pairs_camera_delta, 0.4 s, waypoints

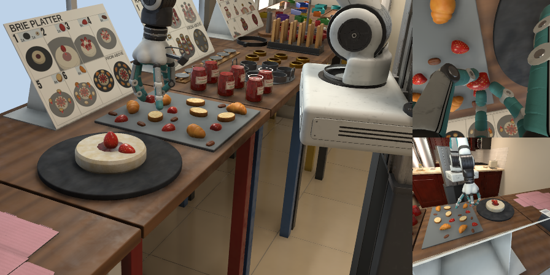R -146 -109 1344, -12 93 35, -99 -11 -3, 24, tips 0 -19 147, 106 -34 135, 12 16 146, -12 16 146, -107 -35 133. Camera 1413, 4 -92 -40

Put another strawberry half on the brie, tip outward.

position x=-30 y=+49 z=-140 rotation rx=-5.6 ry=+24.9 rz=+11.4 grip=-3 thumb thumb_x=+0 thumb_y=+2 thumb_z=-1 index index_x=+3 index_y=-1 index_z=-3 middle middle_x=+0 middle_y=-1 middle_z=-1 ring ring_x=+1 ring_y=-1 ring_z=+0 little little_x=+0 little_y=+0 little_z=+1
